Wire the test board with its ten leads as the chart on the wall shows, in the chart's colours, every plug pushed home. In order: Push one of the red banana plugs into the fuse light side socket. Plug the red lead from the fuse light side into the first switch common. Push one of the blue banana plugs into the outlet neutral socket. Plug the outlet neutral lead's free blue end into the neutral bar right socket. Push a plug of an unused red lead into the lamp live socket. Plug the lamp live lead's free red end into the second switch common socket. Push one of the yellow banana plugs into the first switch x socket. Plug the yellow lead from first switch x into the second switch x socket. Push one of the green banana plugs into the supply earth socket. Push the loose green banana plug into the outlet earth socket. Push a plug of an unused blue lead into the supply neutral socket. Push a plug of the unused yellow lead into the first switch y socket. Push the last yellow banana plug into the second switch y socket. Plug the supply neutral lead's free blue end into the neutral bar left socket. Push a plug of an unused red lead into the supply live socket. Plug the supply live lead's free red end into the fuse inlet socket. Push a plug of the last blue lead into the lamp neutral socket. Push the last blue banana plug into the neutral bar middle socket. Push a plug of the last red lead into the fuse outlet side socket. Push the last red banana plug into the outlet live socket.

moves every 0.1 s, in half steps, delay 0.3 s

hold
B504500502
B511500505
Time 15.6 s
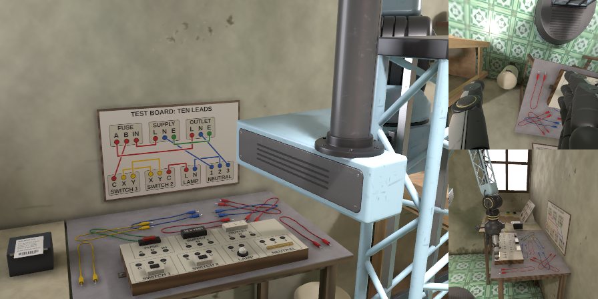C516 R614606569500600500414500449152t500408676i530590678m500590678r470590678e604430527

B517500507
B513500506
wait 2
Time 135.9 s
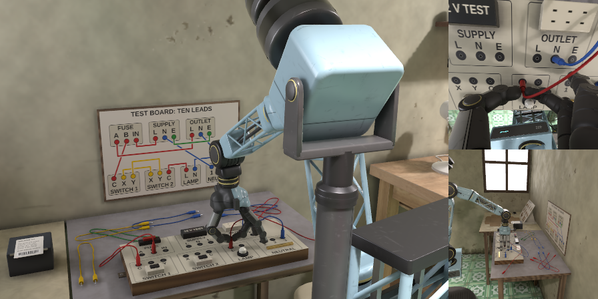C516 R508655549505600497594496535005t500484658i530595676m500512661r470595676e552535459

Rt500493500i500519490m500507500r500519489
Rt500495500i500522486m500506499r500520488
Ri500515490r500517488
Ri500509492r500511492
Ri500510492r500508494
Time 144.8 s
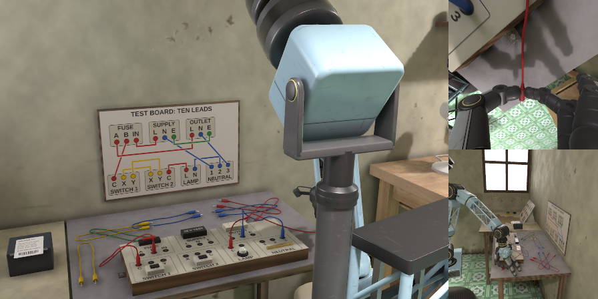C516 R584662574502600507531493595004t500484658i530607670m500511660r470610669e556537472

R499478501t500509495i500495503m500486492r500493504
R499454501i500495503r500494503
R499428501t500510495i500496502m500485491r500494503
R499414501i500496502r500495502
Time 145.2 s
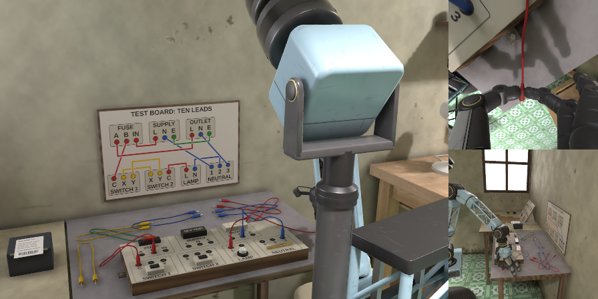C516 R584662574502600507531493595004t500484658i530603672m500511661r470605671e556537472

R487414510501504504500
R473422521503512509500
R455444537507522516500i500498501r500498501
R438462548511532523500
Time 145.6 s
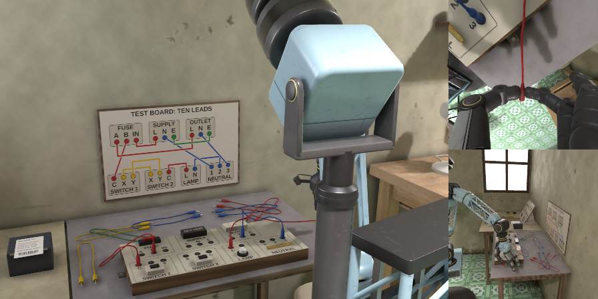C516 R583650574502600507531493595004t500484658i530598675m500511661r470598675e560535466

R429482556516538529500
R424494559522544532500
R424500559525546532500
R421500559529546530500
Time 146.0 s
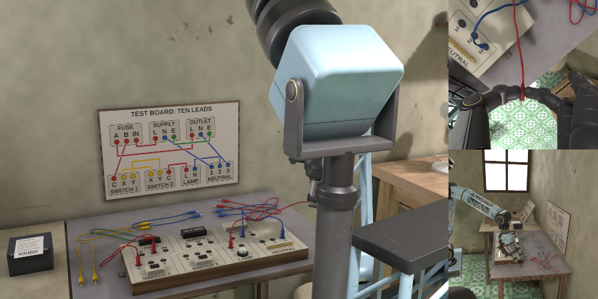C516 R575637581494599512544492589004t500484659i530595676m500511661r470595676e561535464

R421500559532546528500
R421502559535546525500
R422508557533544521500
R426514556531538515500
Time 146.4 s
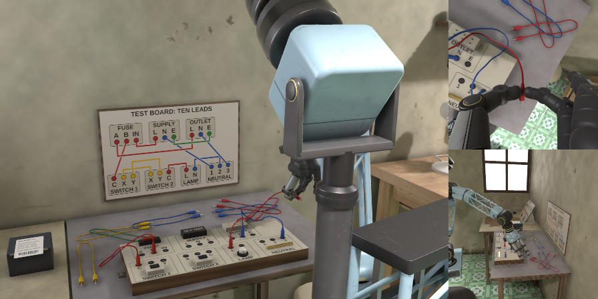C516 R558636595480592534573491567004t500484659i530595676m500511661r470594676e561535463

R435524548524528511500
R450536537518520508500
R471544522513512505500e464508523
R488548508507506502500e474506522
